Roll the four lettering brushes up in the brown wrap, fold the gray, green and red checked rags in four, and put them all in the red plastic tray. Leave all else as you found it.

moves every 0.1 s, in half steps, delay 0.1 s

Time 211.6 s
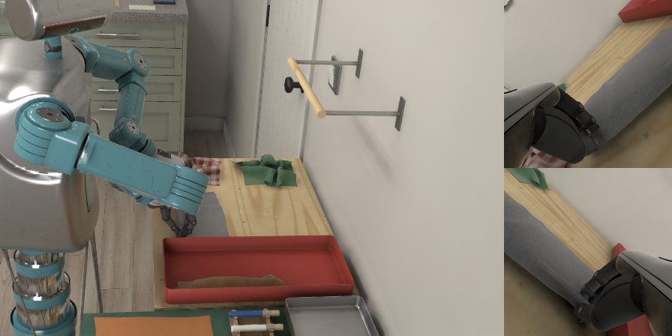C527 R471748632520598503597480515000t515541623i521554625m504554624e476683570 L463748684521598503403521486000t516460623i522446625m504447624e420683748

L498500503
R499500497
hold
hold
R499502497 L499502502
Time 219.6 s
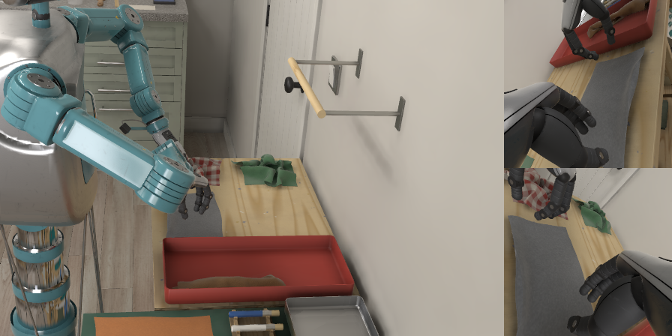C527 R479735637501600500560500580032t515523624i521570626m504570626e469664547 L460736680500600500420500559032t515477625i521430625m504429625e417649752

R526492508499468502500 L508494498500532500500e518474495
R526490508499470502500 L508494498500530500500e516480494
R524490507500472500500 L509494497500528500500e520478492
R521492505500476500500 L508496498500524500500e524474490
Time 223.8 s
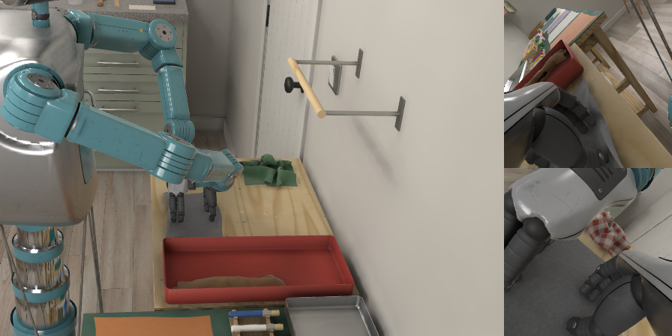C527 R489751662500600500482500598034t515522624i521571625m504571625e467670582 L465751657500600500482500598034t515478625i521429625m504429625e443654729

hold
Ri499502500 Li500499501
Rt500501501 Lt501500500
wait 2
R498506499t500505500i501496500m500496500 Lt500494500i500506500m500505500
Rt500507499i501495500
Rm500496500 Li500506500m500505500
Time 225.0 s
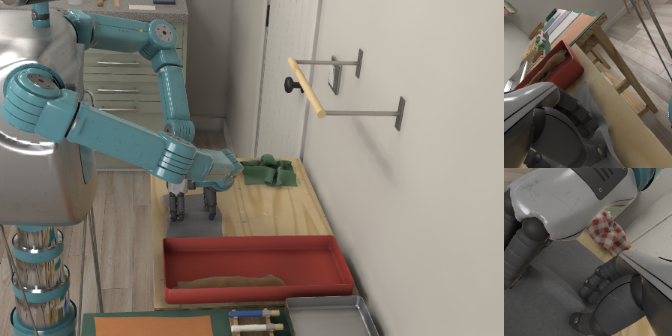C527 R489751662500600500482500598021t515529624i521565625m504565625e467670582 L465751657500600499482501598017t515470625i521438626m504437625e443654730

Rt500503500i500495500m500496500 Lt500495500i500507500m500505500
Rt500503500i500495500m500496500 Lt500494500m500505500
Rt500504500i500494500m500496500 Lt500494500i500506500m500505500
R499508497t500504500i500494499m500496500 Lt500494500i500508499m500505500
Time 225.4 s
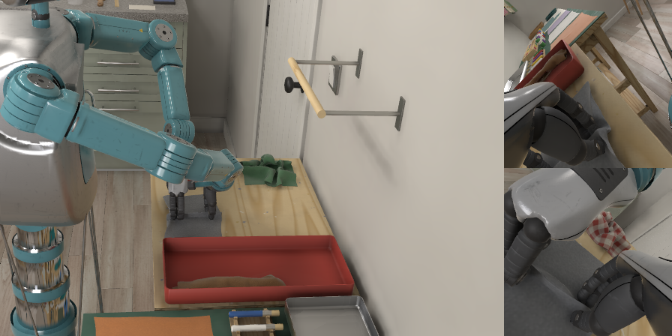C527 R489751662500600500482500598013t515532624i521559626m504560625e467670582 L465751657500600500482501598007t515465625i521444626m504443625e443654730

Rt500504500i500494499m500496500 Lt500493499i500508498m500505500
Rt500504500i500494500m500496500 Lt500492499i500507498m500506500
R500506500t500505500m500496500 Lt500496499i500503499m500506500
Rt500505500i500494499m500496500 Lm500504499
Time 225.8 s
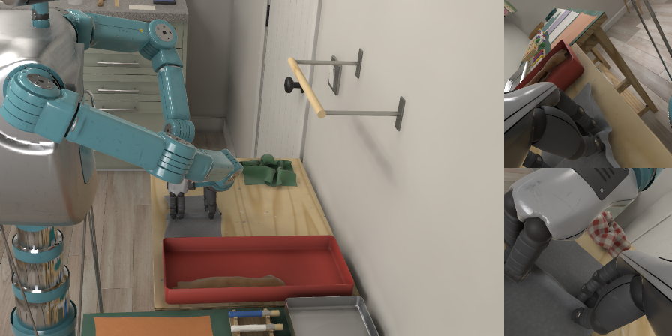C527 R489751662500600500482500598005t515535625i521554626m504555625e467670582 L465750657501600500482500598001t515464626i522448626m504447626e443654729

Rt500506500i500493498m500496500 Lt501487496i499508497m501504498
Rt500502499m500495500 L498506503t502479493i498513495m501505496
Rm500495500 L498506503t502473490i498516493m501507496
Ri499498500m500494500
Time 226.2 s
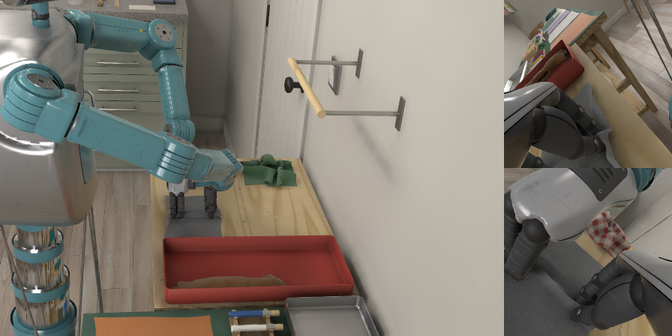C527 R489750662500600500482500598002t515535625i522550626m504552626e467670582 L465751657501600500482500598000t515463626i522448626m504448626e443654730

R499506497t500509498i499497499m500499499
Rt500517496i498492497m500498498 Lm500509496
Rt501524492i498488494m501496496 Lt502473490i492512495
Rt501524491i498486494
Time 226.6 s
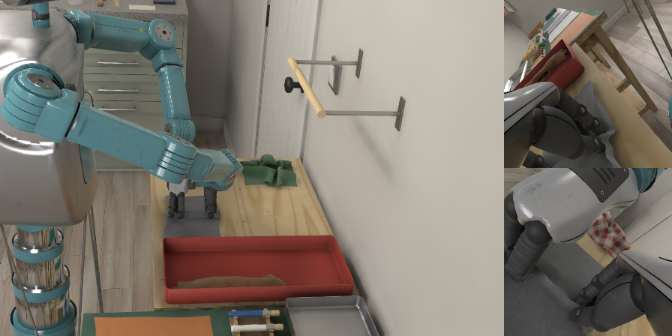C527 R488750662500600500482500598000t516535625i521550626m504550625e467670582 L465750657501600500482500598000t515464626i527451625m504448626e443654730

Rt501524491m500495497 Li494514494
Li500516493
L499508502
hold
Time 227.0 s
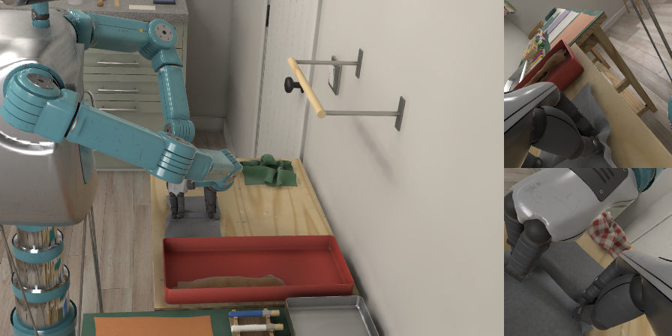C527 R488751662500600500482500598000t514537625i517551626m504549624e467670582 L465751657500600500482500598000t512464626i517450625m503448626e443654730

R503508499 L499506502
hold
hold
R501506498
hold
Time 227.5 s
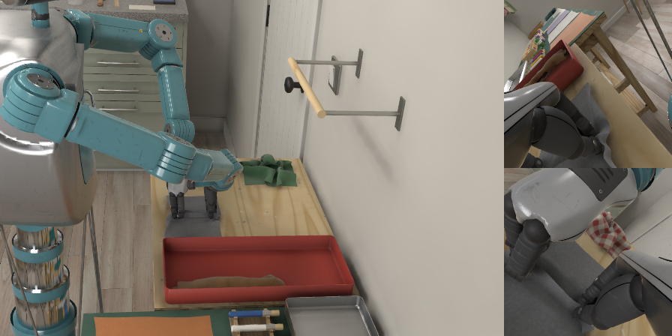C527 R488751662500600500482500598000t514537625i517551626m503549624e467670582 L465751657501600500482500598000t512464626i517449625m503449626e443654730

hold
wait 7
R503502499 L499502502
R504498498 L499496502e492506509
R504492498 L499490502e488506514
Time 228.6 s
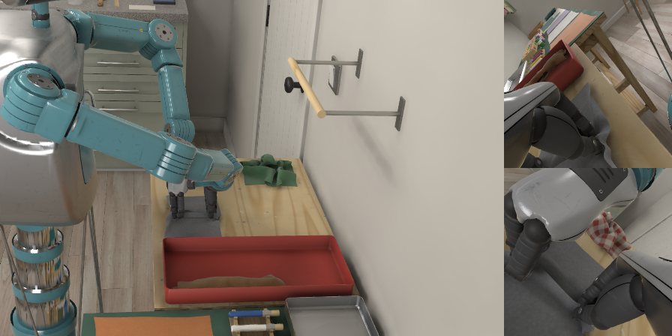C527 R489750662500600500482500598000t514537625i517551626m503549624e468670582 L465750657500600500482500598000t512464626i517449625m503448626e442654730

R501484498 L500484500e489502512
R500478500 L500478500e489498512
R500474500 L498474499e488496514
R502470501m501495498 L500470500e487498515
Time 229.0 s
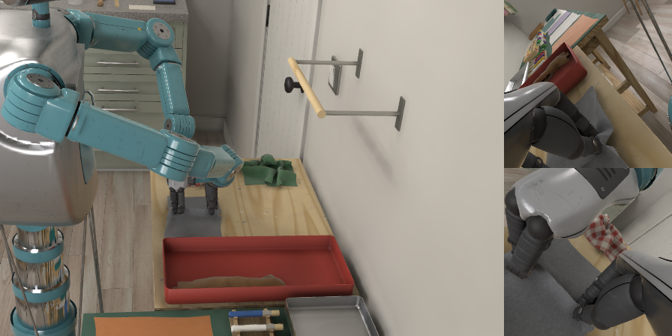C527 R489746662500600500482500598000t514537625i517551626m503549624e469667580 L465746657500600500482500598000t512464626i517449625m503448626e440654733

R503466499 L500468500e490490515
R504462498 L500464500e495482511
R504462498 L500462500e498476511
R506462499 L503462499
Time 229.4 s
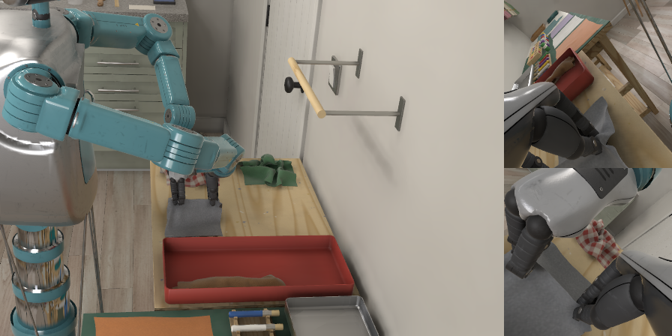C527 R489738662500600500482500598000t514537625i517551626m504549624e472662577 L465738657501600500482500598000t512464626i517449625m503448626e438650736

R506462499 L503462499
R507462497 L504462498
R507462497 L505464496
R508462496 L505464496
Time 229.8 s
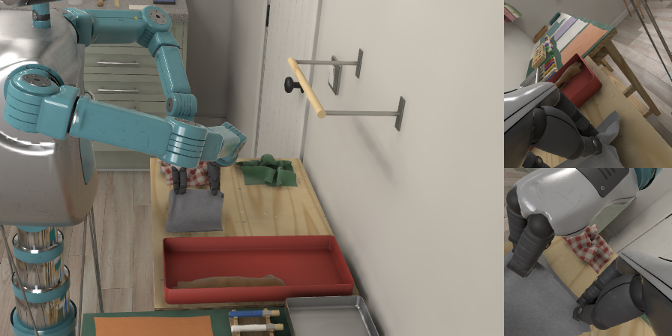C527 R490730661500600500482500598000t514537625i517551626m504549624e474657575 L466730657500600500482500598000t512464626i517450625m503448626e438646737

R511460495 L507462497
R509462494 L507462497
R508462496e506472494 L506462494
R509464497 L506464494
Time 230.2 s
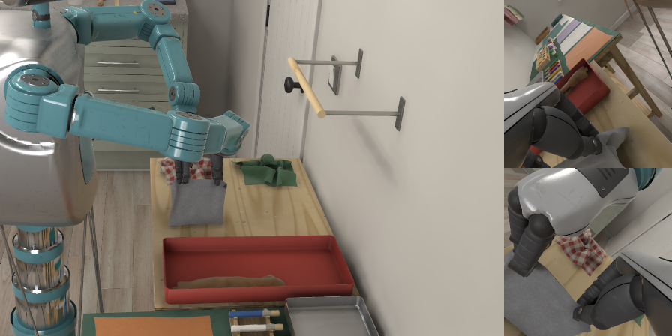C527 R492722660500600500482500598000t514537625i517551626m504549624e475651573 L468721656500600500482500598000t512464626i517450625m503448626e437642738

R509464497 L507466497
R508468496 L506470499
R508472496 L505474496e501484498
R507478497 L504478498e501484498
